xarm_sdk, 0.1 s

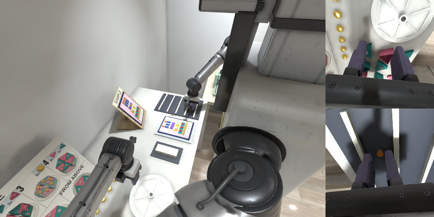R 282 -442 34, 0 0 -100, 100 7 0, 21. L 354 193 183, 0 0 -100, -100 -6 0, 44. Base. Camera 111 383 763, 32 -67 -67, -92 -40 -4
right.set_servo_cartesian([282.0, -442.1, 34.2, -179.9, -0.1, 94.1])
right.set_gripper_position(188)
left.set_servo_cartesian([353.8, 192.7, 183.5, 180.0, 0.0, -86.4])
left.set_gripper_position(401)
base.move(0.0, 0.0, 0.0)

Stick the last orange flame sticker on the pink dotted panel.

right.set_servo_cartesian([282.7, -442.6, 18.6, -179.9, -0.1, 94.2])
left.set_servo_cartesian([353.9, 192.7, 183.5, 180.0, 0.0, -86.4])
base.move(-0.1, 0.0, 0.0)
